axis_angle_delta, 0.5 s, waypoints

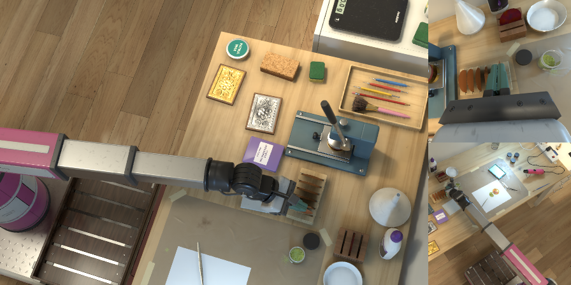R 974 121 96, 79 0 -62, -4 -100 -5, 0. Camera 1011 -326 1685, -18 33 -93, 95 30 -8

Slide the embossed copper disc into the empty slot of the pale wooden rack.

position: 0.1 0.0 -1.0; rotation: -0.04 -0.02 -1.00 0.5
